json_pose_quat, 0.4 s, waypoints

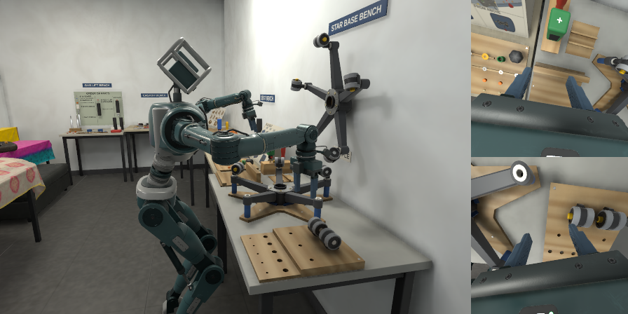R 458 -435 153, 4 1 -100, 33 -94 0, 68. L 475 323 276, 28 0 -96, 0 -100 0, 64. Base. Camera 29 -1299 500, 19 95 -23, 98 -20 0
{"right": {"position": [0.458, -0.435, 0.153], "rotation": [0.003, -0.985, -0.169, -0.022], "gripper": 0.068}, "left": {"position": [0.475, 0.323, 0.276], "rotation": [0.001, -0.990, 0.000, -0.140], "gripper": 0.064}, "base": [0.000, 0.000, 0.000]}

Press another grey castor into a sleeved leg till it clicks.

{"right": {"position": [0.491, -0.513, 0.122], "rotation": [-0.002, -0.999, 0.033, -0.029]}}
